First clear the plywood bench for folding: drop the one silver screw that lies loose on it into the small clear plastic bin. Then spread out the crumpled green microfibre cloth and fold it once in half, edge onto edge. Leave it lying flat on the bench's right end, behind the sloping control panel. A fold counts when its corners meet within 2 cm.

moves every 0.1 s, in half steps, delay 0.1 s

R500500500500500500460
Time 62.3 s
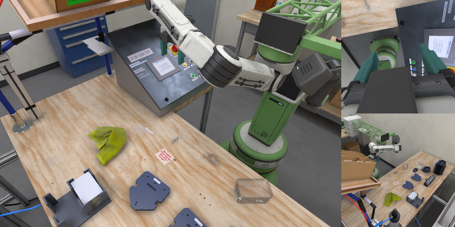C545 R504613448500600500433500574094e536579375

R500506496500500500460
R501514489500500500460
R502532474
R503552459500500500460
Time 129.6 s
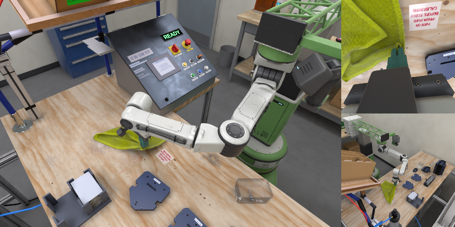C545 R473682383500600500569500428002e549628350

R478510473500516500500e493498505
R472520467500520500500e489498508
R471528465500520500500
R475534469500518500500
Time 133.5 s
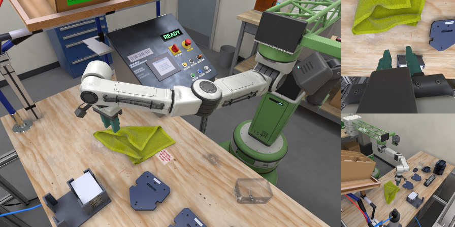C545 R447649379500600501586500450040e528607372

R526538493500440500500e526522462
R529542492500432500500e529522461
R531544491500428500500
R532544494500428500500
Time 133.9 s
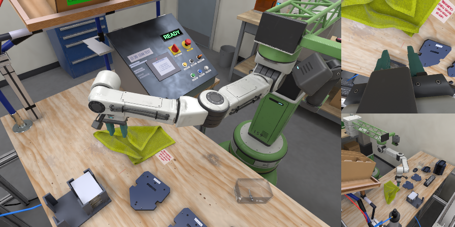C545 R453658377500600500600500495040e534612364

R530542493500428500500
R530542493500428500500
R531544491500428500500e528522472
R530544493500428500500
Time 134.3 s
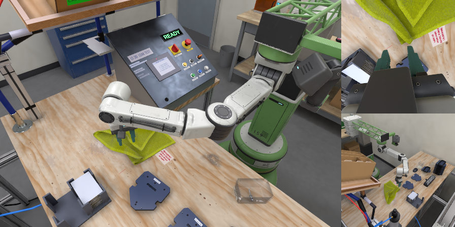C545 R460667376499600500589501546040e540618357

R528540494500428500500
R525540495500432500500
R521554495500452500500
R513570496501476498500
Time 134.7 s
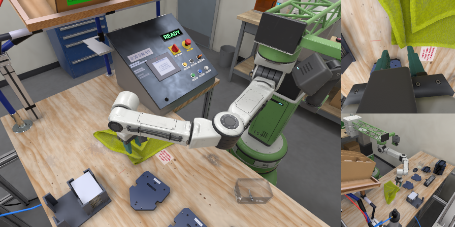C545 R464675375499600499562501579040e544623354

R507566499501492498500e508532497
R503552499500498500500
R502536501
R500528500
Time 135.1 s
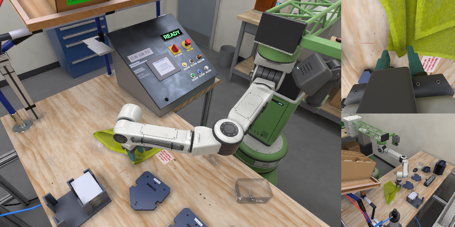C545 R466689374500600500556500583040e546631353

R500516500
R500506500
hold
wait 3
R500496500
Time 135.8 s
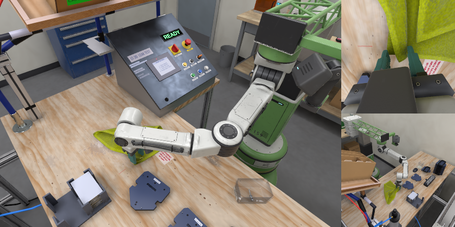C545 R466691374500600500557500582040e546632353

hold
hold
hold
R494496504494496504481
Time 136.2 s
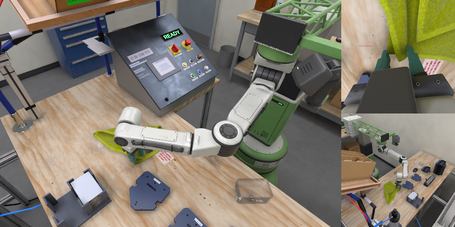C545 R466691374500600500557500582040e546632353

R488492505489494508500
R492492507492496507500
R497498501496498503500
R500500500
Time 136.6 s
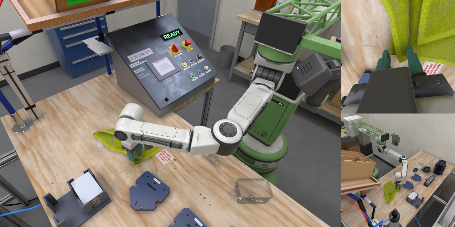C545 R464690375496600494554507584029e545631353

hold
R502506501
R500514500
R500518500
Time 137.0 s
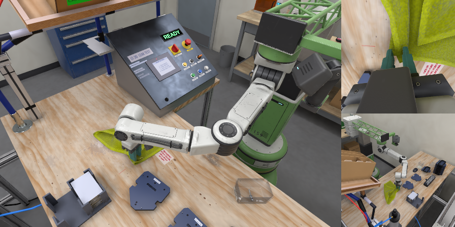C545 R464691375496600494554507584021e545631353

R500516500
R500512500
R500508500
hold
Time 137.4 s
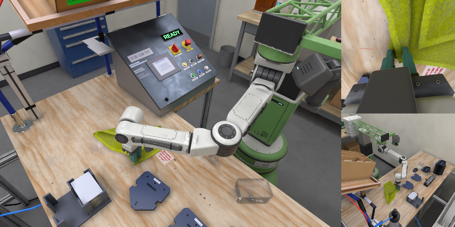C545 R464694375496600494554507584021e545633354

hold
hold
R500502500500500500490
R500500500500500500490
R500500500500500500490
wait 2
R501502498500500500494
